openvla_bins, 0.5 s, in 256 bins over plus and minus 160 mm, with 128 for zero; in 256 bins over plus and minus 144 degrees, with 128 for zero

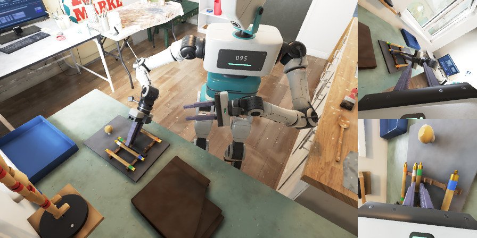R -233 115 929, -40 91 11, 41 7 91, 16. L 37 -27 808, -95 8 31, -18 -94 -30, 40. Base. Camera 1612, -1 -69 -73

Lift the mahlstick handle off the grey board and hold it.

129 116 114 128 128 128 16 132 140 124 129 127 129 79 128 128 128
